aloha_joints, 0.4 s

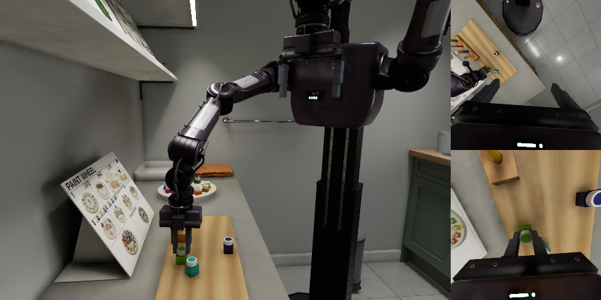R joints 75 14 -115 37 -59 12 85, 607 -211 52, 1 1 -100, -59 81 0, 25. L joints 141 16 -122 91 -75 48 157, 491 83 486, 0 0 -100, 0 100 0, 110. Torso joints 858. Base. Camera 1091 334 470, -77 -62 -18, -63 78 1
[2.460, 0.274, -2.131, 1.583, -1.318, 0.838, 2.741, 1.00, 1.303, 0.242, -2.011, 0.653, -1.032, 0.216, 1.477, 0.23, 0.858, 0.000, 0.000, 0.000]

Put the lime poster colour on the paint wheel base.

[2.461, 0.275, -2.129, 1.586, -1.318, 0.837, 2.743, 1.00, 1.370, 0.423, -1.948, 0.987, -1.084, 0.089, 1.549, 0.00, 0.858, 0.000, 0.000, 0.000]
